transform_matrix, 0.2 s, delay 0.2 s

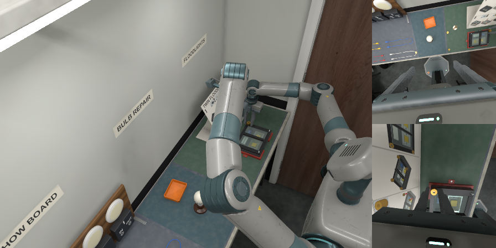R 569 -585 52, 0 0 -100, -100 7 0, 30. L 461 -7 547, 0 0 -100, 0 -100 0, 128. Base. Camera 208 673 1329, 38 -60 -71, -87 -49 -6
right matrix: -0.074 -0.997 -0.001 0.569 -0.997 0.074 0.003 -0.585 -0.003 0.001 -1.000 0.052; gripper: 0.030
left matrix: 1.000 0.000 -0.002 0.461 0.000 -1.000 0.002 -0.007 -0.002 -0.002 -1.000 0.547; gripper: 0.128
base: 0.000 0.000 0.000

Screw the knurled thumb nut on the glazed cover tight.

right matrix: 0.842 -0.539 0.004 0.569 -0.539 -0.842 0.004 -0.585 0.001 -0.005 -1.000 0.052
left matrix: 1.000 0.000 -0.001 0.460 0.000 -1.000 0.002 -0.007 -0.001 -0.002 -1.000 0.547
